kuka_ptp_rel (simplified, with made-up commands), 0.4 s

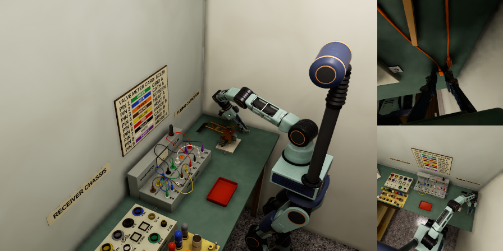R joints 10 79 -33 51 5 84 -48, 462 -326 24, -61 -21 -76, 32 -95 0, 23. Torso joints 380. Base. Camera -212 1305 1226, 47 -68 -56, -83 -56 0

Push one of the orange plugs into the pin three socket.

PTP_REL {A1 0.19, A2 -0.01, A3 0.13, A4 -0.13, A5 0.02, A6 0.14, A7 -0.25}
GRIP(0.2)
